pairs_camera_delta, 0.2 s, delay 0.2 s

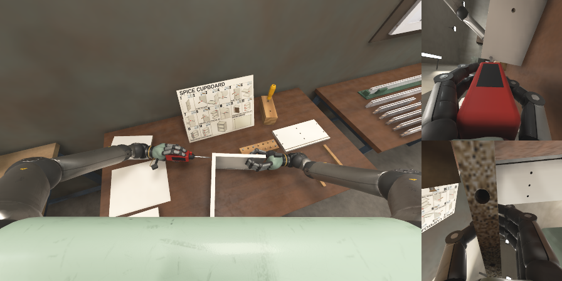R 183 89 725, -100 -2 0, -2 84 -54, 9, tips 0 -14 144, 23 12 147, 0 13 147, -23 13 147. L -129 68 738, 100 8 -3, -3 65 76, 35, tips 0 24 144, 23 -30 147, 0 -29 146, -23 12 137. Base. Head 0 57. Camera 774, 0 -54 -84

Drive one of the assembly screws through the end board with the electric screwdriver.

R: position x=+9 y=+1 z=+2 rotation rx=-0.5 ry=+0.9 rz=+0.1 grip=-9 thumb thumb_x=+0 thumb_y=+37 thumb_z=-25 index index_x=+0 index_y=-22 index_z=-11 middle middle_x=+0 middle_y=-22 middle_z=-11 ring ring_x=+0 ring_y=-23 ring_z=-11 | L: position x=-18 y=-3 z=+2 rotation rx=+2.4 ry=-0.4 rz=-0.4 grip=-15 thumb thumb_x=+0 thumb_y=-37 thumb_z=-21 index index_x=+0 index_y=+27 index_z=-9 middle middle_x=+0 middle_y=+26 middle_z=-9 ring ring_x=+0 ring_y=+0 ring_z=+0 | base forward=+0 left=+0 turn_left=+0.0
